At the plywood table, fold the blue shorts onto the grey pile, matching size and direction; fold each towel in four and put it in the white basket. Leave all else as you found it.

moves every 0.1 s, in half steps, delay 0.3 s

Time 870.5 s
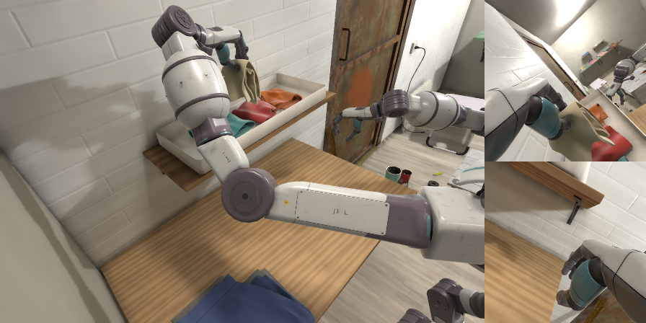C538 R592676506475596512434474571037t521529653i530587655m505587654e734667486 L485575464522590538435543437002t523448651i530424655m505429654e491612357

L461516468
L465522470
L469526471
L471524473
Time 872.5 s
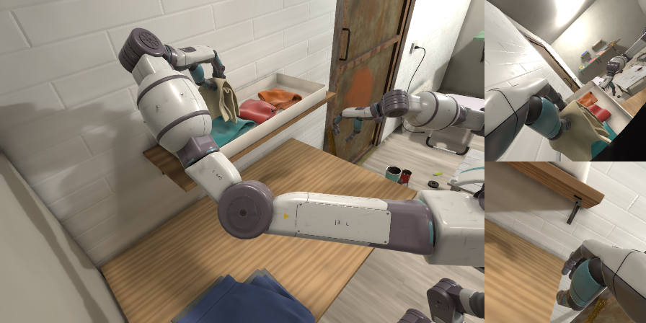C538 R592676506475596512434474571037t521529653i530587655m505587654e734667486 L468583450521590538435542437002t523448651i530424655m505429654e490614349

hold
hold
hold
hold
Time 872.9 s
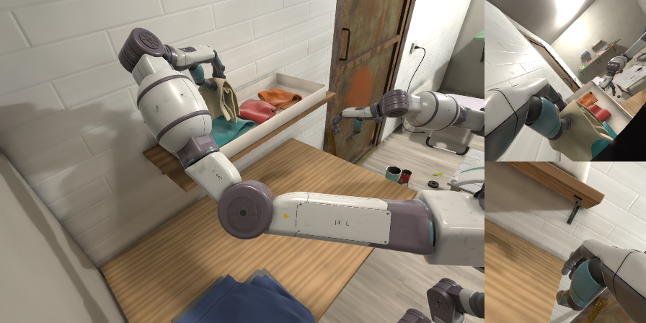C538 R592676506475596512434474571037t521529653i530587655m505587654e734667486 L468583450521590538435542437002t523448651i530424655m505429654e490614349

hold
hold
hold
hold
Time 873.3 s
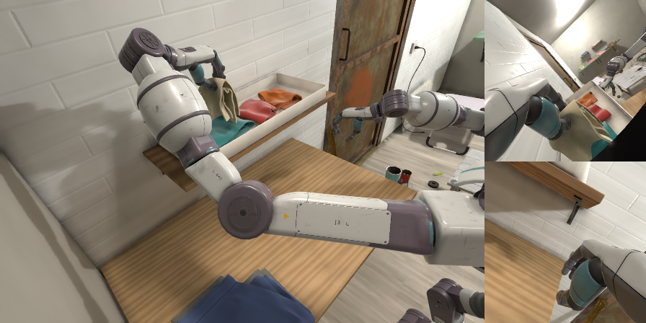C538 R592676506475596512434474571037t521529653i530587655m505587654e734667486 L468583450521590538435542437002t523448651i530424655m505429654e490614349

hold
hold
hold
hold
